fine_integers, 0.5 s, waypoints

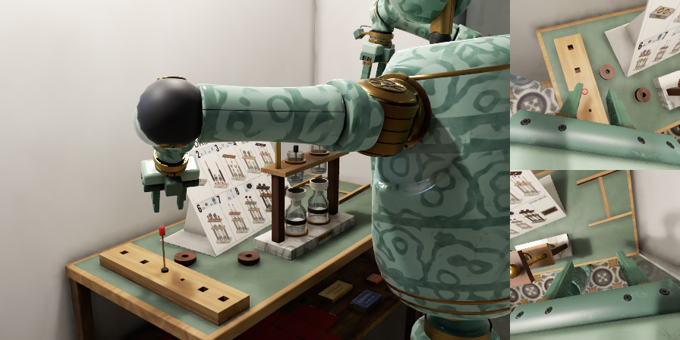R 443 -423 379, 18 0 -98, -1 -100 0, 71. L 538 279 188, 45 -26 -85, -50 -86 0, 40. Base. Camera -297 960 564, 63 -73 -27, -76 -65 -2
44274,-42310,37878,-31263,116,-2771,7106,53768,27880,18797,27980,-7557,7836,4049,0,0,0

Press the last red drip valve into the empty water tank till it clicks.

44270,-42348,37860,-31266,118,-2769,7106,54111,29613,16573,28012,-7530,7864,4049,-2,5,5
